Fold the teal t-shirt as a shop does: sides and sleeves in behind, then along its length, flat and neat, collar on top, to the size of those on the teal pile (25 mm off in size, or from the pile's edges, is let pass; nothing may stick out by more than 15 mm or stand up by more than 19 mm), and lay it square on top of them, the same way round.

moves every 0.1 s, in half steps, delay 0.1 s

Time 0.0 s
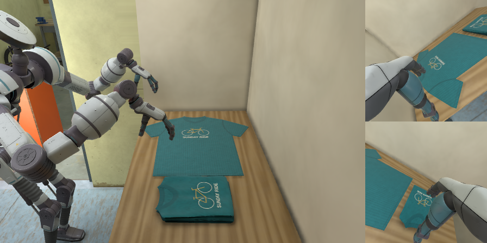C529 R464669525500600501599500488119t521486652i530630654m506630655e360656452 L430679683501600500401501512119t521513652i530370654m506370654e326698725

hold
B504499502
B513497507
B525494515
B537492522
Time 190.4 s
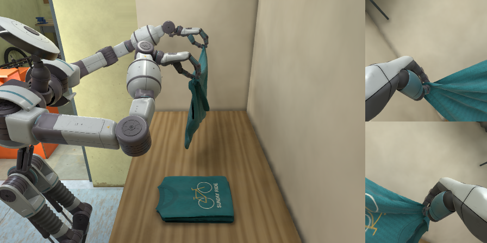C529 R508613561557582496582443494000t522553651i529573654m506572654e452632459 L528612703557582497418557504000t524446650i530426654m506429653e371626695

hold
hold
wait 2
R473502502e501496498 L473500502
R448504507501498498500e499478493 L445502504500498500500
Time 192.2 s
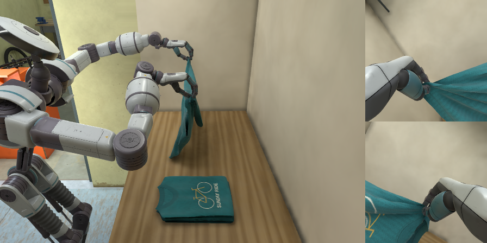C529 R508641563552586500586448502000t522553651i529573654m506572654e450642451 L505636704552585500415552500000t524446650i530426654m506429653e342622701

R576554498501496507500e495524496 L547574491500500506500
R580552500501496507500e497520501 L556570490501500509500
R580552500501496507500e498518506 L561572488501500509500
R578554499500496506500e499518508 L564574487501500507500
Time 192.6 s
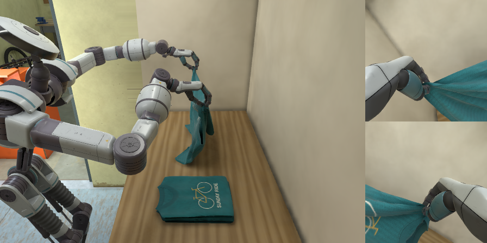C529 R524654563546589502589454504000t522553651i529573654m506572654e449647451 L516652702547588500412547500000t524446650i530426654m506429653e355628700

R574554499500498506500e498518510 L561570488501500507500
R569554500501498507500e499518513 L555570487501500507500
R565554500502496505500e498516514 L548568489500500506500e554520485
R563554499500496504500e500516517 L541570489500500504500e547518484
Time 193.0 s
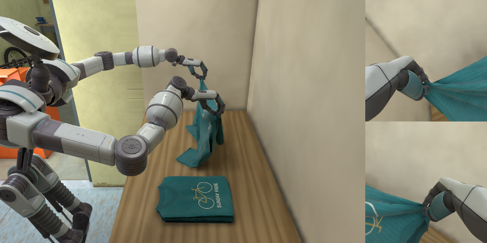C529 R540666563541591502591459506000t523553651i529573654m506572654e449650454 L528668699541591499409541500000t524446650i530426654m506429653e369634696

R560550500500496504500e501514520 L538564487500498504500
R558550502500498504500e502512522 L534568486500498504500
R556548499500498504500e501510524 L533564487500500504500
R554546500500498504500e500508526 L530562489
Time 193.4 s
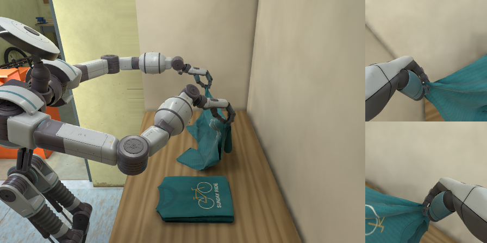C529 R552677563536593502593464508000t523553651i529573654m506572654e449653460 L536683697538592499408538500000t524446650i530426654m506429653e378639692

R549542500500498504500 L529556488501500503500
R545540501500498504500 L527554487500500504500
R540536501501498503500 L522548487
R539534500501498503500 L520546489501500503500
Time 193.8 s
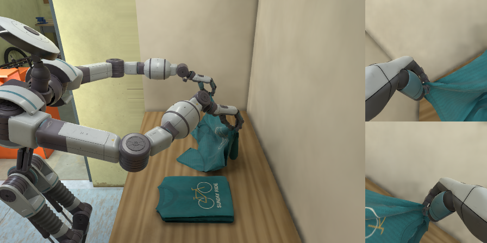C529 R562687563532595503594468509000t523553651i529573654m506572654e449654466 L542695694536593499407536500000t524446650i530426654m506429653e385644688

R534528501501498503500 L519540490501500503500
R530522501 L516534491501498503500
R517514500500498500500 L509520495
hold
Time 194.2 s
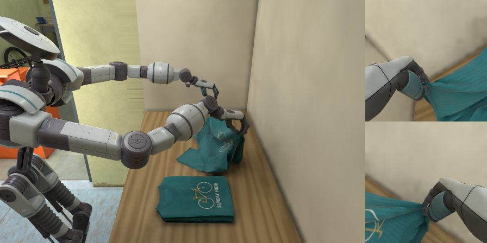C529 R568693563530595503595469510000t523553651i529573654m506572654e450655471 L546702692534594500406534500000t524446650i530426654m506429653e390647685

hold
R498498499
hold
hold
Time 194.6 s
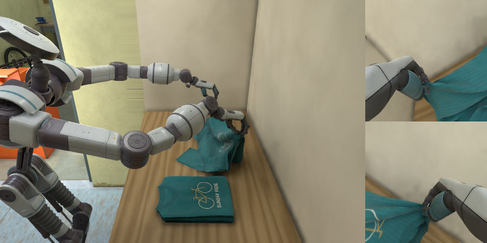C529 R568692563531595503595469510000t523553651i529573654m506572654e450655471 L545702692534594500406534500000t524446650i530426654m506429653e390647685

hold
hold
hold
hold
